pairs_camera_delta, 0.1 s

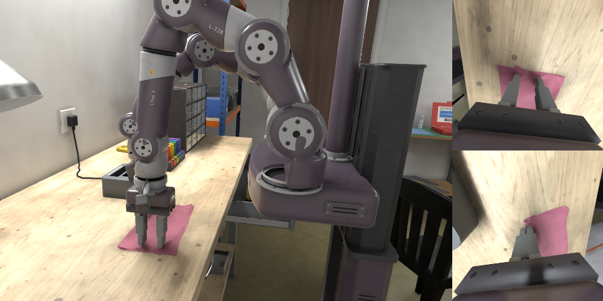R -201 142 890, 24 95 22, 96 -20 -20, 2. L -168 200 703, -5 96 27, -99 -8 12, 34. Base. Camera 562, 4 -96 -27

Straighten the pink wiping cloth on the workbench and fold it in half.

R: position x=+0 y=+0 z=+0 grip=+3 | L: position x=+1 y=+8 z=+2 | base forward=+0 left=+0 turn_left=+0.0
